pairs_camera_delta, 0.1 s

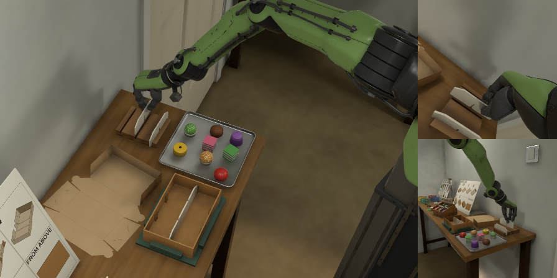R -166 -91 1670, -11 59 80, -92 -36 14, 0, tips 15 38 124, 24 52 126, 6 53 125, -10 41 58. Base. Camera 2074, 8 -66 -75

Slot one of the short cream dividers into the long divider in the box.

position x=+4 y=-18 z=-20 rotation rx=+0.0 ry=-0.1 rz=+0.0 thumb thumb_x=+1 thumb_y=+7 thumb_z=-3 index index_x=-1 index_y=-4 index_z=-2 middle middle_x=+0 middle_y=-2 middle_z=-2 ring ring_x=+0 ring_y=+0 ring_z=+0 | base forward=+0 left=+0 turn_left=+0.0
